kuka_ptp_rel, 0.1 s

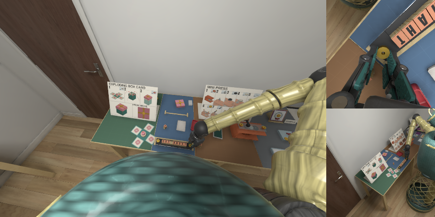R joints 104 46 33 139 -123 -53 -13, 418 -208 51, 0 0 -100, 93 37 0, 22. Torso joints 778. Base. Camera 126 1 820, 62 1 -78, 2 -100 0

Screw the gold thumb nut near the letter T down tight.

PTP_REL {A1 -2.33, A2 1.64, A3 2.40, A4 0.39, A5 -0.68, A6 -2.11, A7 11.02}
GRIP(15.9)
SET_torso({t1 1.2})
